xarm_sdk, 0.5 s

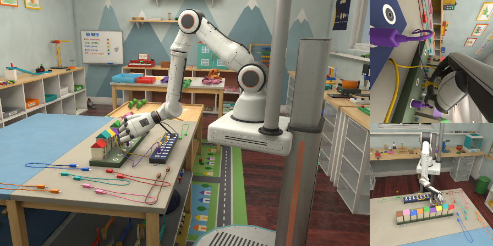R 632 172 827, 81 4 -58, 2 100 9, 0, tips 24 52 154, 26 81 157, 9 64 89, -14 61 79, -31 59 72. Base. Camera -274 1303 1338, 43 -86 -28, -89 -45 2
arm.set_servo_cartesian([631.5, 172.0, 827.1, 170.8, 54.0, 171.6])
arm.set_gripper_position(0)
arm.move_thumb(24.5, 51.8, 154.0)
arm.move_index(26.4, 80.7, 156.6)
arm.move_middle(9.3, 63.9, 89.0)
arm.move_ring(-14.1, 60.6, 79.4)
arm.move_little(-31.0, 59.4, 72.1)
base.move(0.0, 0.0, 0.0)

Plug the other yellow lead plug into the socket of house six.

arm.set_servo_cartesian([627.7, 171.2, 823.9, 169.3, 53.8, 170.4])
arm.move_thumb(25.5, 55.8, 152.9)
arm.move_index(27.1, 75.6, 154.4)
arm.move_middle(9.4, 63.0, 89.6)
arm.move_ring(-14.3, 60.6, 79.6)
arm.move_little(-30.4, 59.1, 72.9)
base.move(-0.1, -0.1, 0.0)
